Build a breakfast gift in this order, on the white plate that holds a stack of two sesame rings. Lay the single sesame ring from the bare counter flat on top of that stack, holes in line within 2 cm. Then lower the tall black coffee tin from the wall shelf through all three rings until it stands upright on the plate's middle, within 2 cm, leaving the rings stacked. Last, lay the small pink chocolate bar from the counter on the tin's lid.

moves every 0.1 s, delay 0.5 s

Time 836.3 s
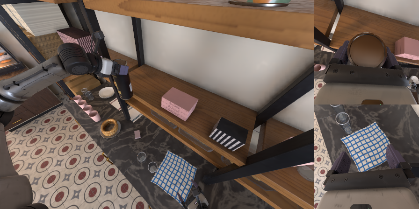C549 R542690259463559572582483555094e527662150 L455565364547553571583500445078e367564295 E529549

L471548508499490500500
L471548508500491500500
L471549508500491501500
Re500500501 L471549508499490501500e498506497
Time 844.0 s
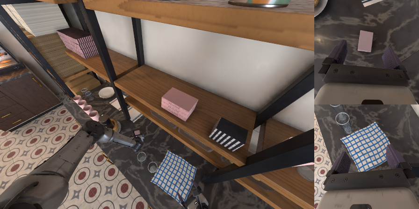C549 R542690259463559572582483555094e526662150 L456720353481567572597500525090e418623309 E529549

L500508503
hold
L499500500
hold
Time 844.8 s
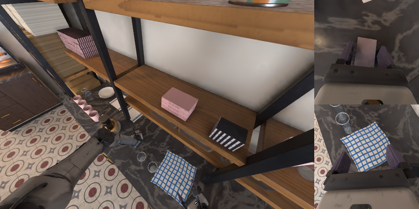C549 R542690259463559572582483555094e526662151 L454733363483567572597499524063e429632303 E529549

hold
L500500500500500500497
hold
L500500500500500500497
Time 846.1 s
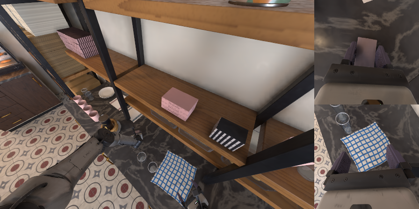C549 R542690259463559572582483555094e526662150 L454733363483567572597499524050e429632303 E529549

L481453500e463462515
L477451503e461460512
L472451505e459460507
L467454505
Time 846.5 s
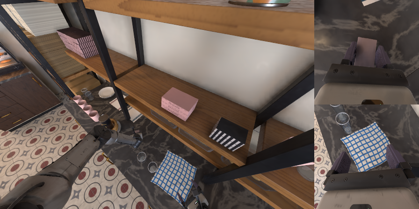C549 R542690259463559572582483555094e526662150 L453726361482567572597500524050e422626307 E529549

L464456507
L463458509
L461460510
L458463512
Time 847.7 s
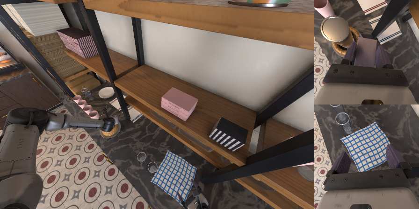C549 R542690259463559572582483555094e526662150 L408676370481567571597500526050e373586300 E529549

L489500504
L496500501
hold
hold
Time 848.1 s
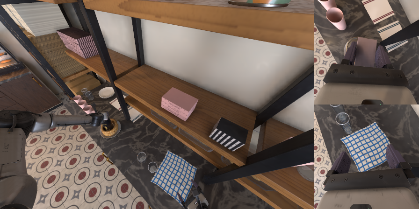C549 R542690259463559572582483555094e526662150 L389674377481568571596500526050e368584296 E529549

L500506500501499500500
L500512500
L501515500501500500500
L500513500501500500500
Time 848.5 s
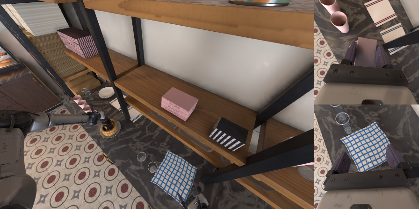C549 R542690259463559572582483555094e526662150 L386674378481568571596500526050e368583296 E529549

L500511500
L500507500
hold
hold
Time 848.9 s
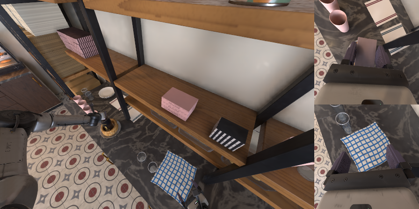C549 R542690259463559572582483555094e526662150 L386678378480567572596500527050e370586297 E529549

L500500500
hold
L500500500500500500521
hold
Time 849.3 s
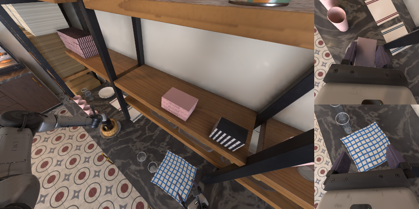C549 R542690259463559572582483555094e526662150 L386682378480566572596500527050e372588298 E529549

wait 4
L500499500
L501493498
L502485494
L502478490
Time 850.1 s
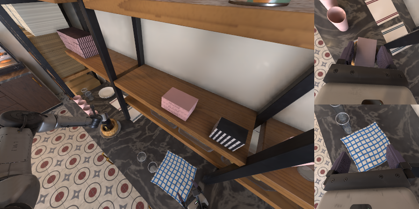C549 R542690259463559572582483555094e526662150 L386682378480566572596500527070e372588298 E529549

L503474486499500500500
L505471479
L507470474
L506473473
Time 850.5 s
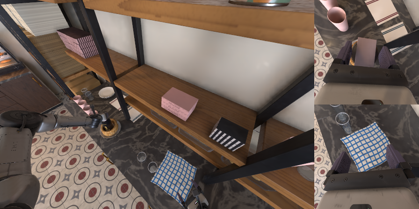C549 R542690259463559572582483555094e526662150 L386681377480566572596500527071e371587298 E529549

L506477476
L504483482
L503488488
L501494494
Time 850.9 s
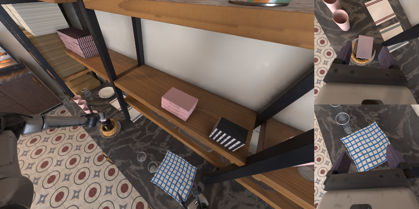C549 R542690259463559572582483555094e526662150 L388668369480567572596500527071e361580288 E529549

hold
hold
hold
hold
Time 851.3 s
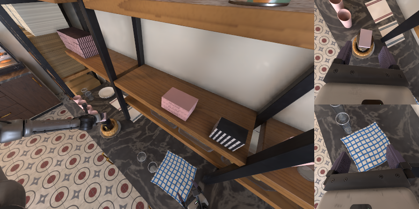C549 R542690259463559572582483555094e526662150 L390660361480567572596500527071e356577282 E529549

hold
hold
hold
hold
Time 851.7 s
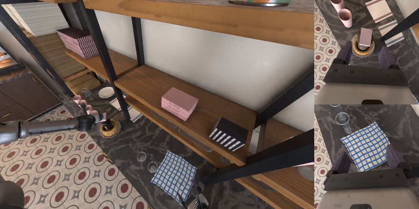C549 R542690259463559572582483555094e526662150 L391658359480567572596500527071e355576280 E529549

hold
hold
hold
hold
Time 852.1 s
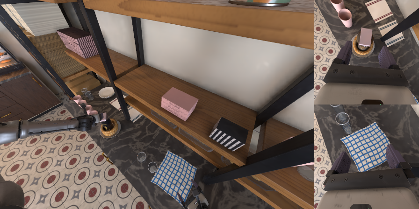C549 R542690259463559572582483555094e526662150 L391658359480567572596500527071e355576280 E529549

hold
hold
hold
hold
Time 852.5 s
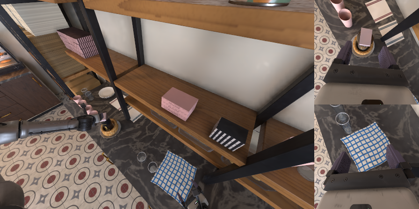C549 R542690259463559572582483555094e526662150 L391658359480567572596500527071e355576280 E529549

done
